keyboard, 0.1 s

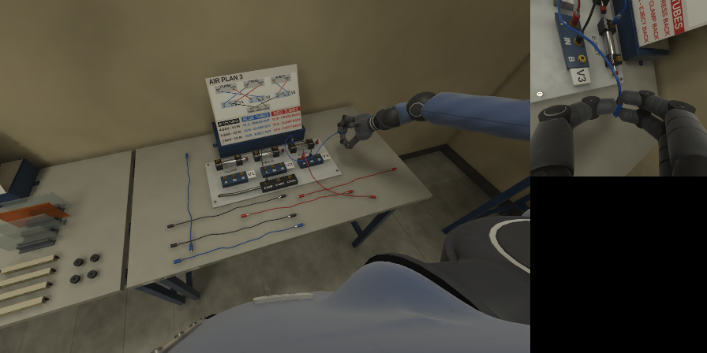R 348 695 759, -37 77 51, 0 -55 83, 4, tips 0 -15 158, 15 11 159, -15 12 160. Base. Head -16 53. Camera 830, 0 80 60, 100 1 0

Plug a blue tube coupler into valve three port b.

> a10 r5 s4 e4 j8 x4
